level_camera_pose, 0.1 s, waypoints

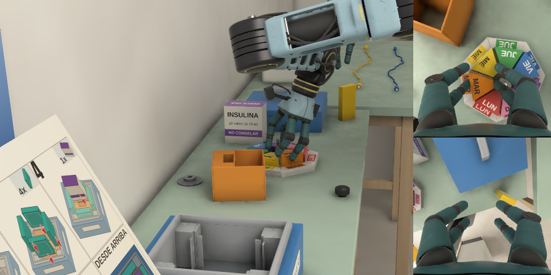R 327 363 1800, -3 100 3, 54 -1 84, 46, tips 19 -31 131, 19 31 131, -19 31 131, -19 -31 131. L 147 495 1478, -38 92 -11, -30 -1 95, 41, tips 19 28 131, 19 -29 131, -19 -29 131, -19 29 131. Base. Camera 545, -1 30 95, 100 4 0
R582591700497600503554499584046t500500500i500500500m500500500r500500500 L537624620462592489470499595041t500500500i500500500m500500500r500500500 B500500500

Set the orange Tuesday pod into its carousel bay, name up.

R582591700497600503554499584047 L537625619462592489470499595050t500505500i500496500m500495500r500504500
